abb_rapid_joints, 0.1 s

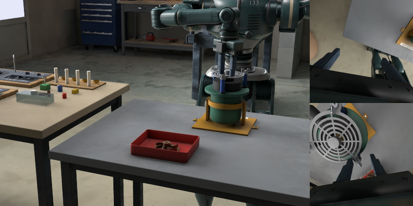R joints 89 14 -84 85 -91 96 -69, 472 -12 235, 0 0 -100, 65 76 0, 46. L joints 18 110 -7 128 113 -88 33, 299 372 310, 0 0 -100, 0 -100 0, 110. Torso joints 421. Base. Camera 2080 114 599, -93 -23 -29, -24 97 0
T_ROB_R: MoveAbsJ [89.4,14.4,-84.4,85.4,-91.1,95.5,-68.6], vmax, fine, tool0;
T_ROB_R: g_MoveTo 45.7;
T_ROB_L: MoveAbsJ [17.9,110.3,-6.6,127.8,112.6,-87.5,33.1], vmax, fine, tool0;
T_ROB_L: g_MoveTo 110.0;
Set_torso [421.4];
Set_base [0.0,0.0,0.0];

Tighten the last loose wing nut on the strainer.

T_ROB_R: MoveAbsJ [89.5,13.0,-84.5,86.0,-91.0,95.4,-72.1], vmax, fine, tool0;
T_ROB_L: MoveAbsJ [17.7,110.3,-6.3,127.9,112.6,-87.6,33.2], vmax, fine, tool0;
Set_base [0.1,0.1,0.0];
